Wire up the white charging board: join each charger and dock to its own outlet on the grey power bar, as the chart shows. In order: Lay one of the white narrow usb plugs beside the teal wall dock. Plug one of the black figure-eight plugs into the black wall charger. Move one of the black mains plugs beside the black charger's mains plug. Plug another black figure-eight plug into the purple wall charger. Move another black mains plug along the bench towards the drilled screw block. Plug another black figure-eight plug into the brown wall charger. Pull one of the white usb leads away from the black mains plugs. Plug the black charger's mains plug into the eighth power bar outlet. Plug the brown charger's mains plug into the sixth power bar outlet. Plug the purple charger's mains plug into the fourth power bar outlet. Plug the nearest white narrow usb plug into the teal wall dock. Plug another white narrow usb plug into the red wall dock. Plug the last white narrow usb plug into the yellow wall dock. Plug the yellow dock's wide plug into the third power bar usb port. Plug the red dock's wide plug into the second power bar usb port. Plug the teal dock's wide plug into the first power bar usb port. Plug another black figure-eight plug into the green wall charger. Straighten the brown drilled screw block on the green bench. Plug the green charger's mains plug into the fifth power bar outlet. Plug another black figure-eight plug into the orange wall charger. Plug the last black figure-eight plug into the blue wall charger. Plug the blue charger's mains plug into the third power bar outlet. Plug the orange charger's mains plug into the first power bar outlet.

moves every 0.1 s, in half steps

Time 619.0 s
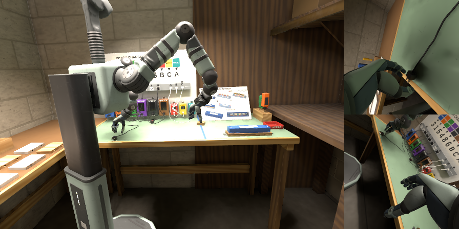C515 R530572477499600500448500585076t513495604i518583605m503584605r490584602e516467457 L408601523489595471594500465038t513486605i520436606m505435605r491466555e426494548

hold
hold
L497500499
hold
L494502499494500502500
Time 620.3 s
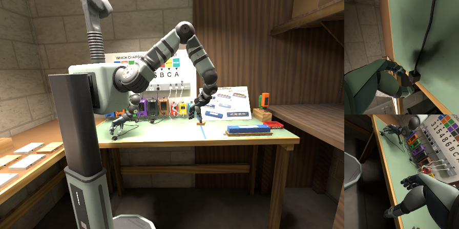C515 R530572477499600500448500585076t513495604i518583605m503584605r490584602e516467457 L401605524478576439594500466038t513486605i520436606m505435605r491466555e422502555

L491532501486500504500
L494538499
L497528499
L497516499
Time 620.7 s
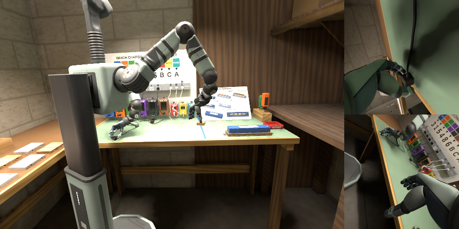C515 R530572477499600500448500585076t513495604i518583605m503584605r490584602e516467457 L400611523476571434594500466038t513486605i520436606m505435605r491466555e423509555

hold
hold
hold
Lt500496500i500503500m500503500
Lt500493500i500507500m500506500
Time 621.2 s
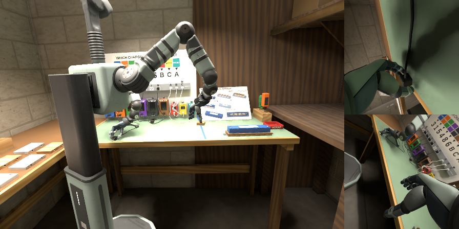C515 R530572477499600500448500585076t513495604i518583605m503584605r490584602e516467457 L400612524476572434594500466036t513485605i520437606m505437605r491466555e423510555

Lt500490500i500510500m500509500
Lt500495500i500506500m500505500
Lt500495500i500506500m500505500
Lt500494498i500504499m500502499
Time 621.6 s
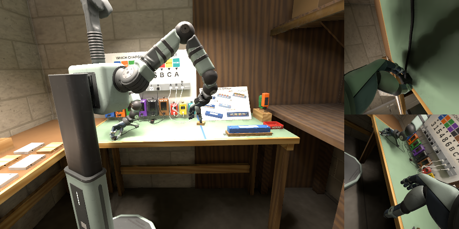C515 R530572477499600500448500585076t513495604i518583605m503584605r490584602e516467457 L400612524476572434594500466023t513479605i520443606m505443605r491466555e423510555

Lt502478492i499512496m500510496r500500498
Lt504465483i498519493m500516493
Lt504470487i498516494m500514494r500500497
Lt503474490i498515495m499512495
